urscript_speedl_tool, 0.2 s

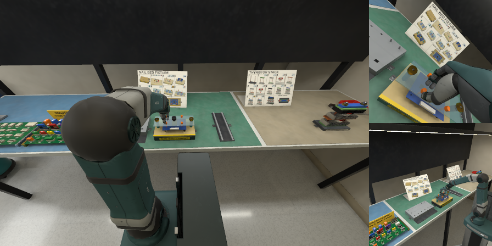R -118 506 566, 0 100 0, 4 0 100, 19, tips 15 30 125, 21 64 125, 4 64 125. Base. Head -92 43. Camera 648, 0 68 73, 100 0 0

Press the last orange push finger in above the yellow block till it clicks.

speedl(in_tool([0.000, -0.001, 0.005, 0.00, 0.00, 0.00]), a=5)
rq_move(205)
set_thumb([0.000, 0.000, 0.000])
set_index([0.000, 0.000, 0.000])
set_middle([0.000, 0.000, 0.000])
set_base([0.000, 0.000, 0.00])
set_head([0.00, 0.00])
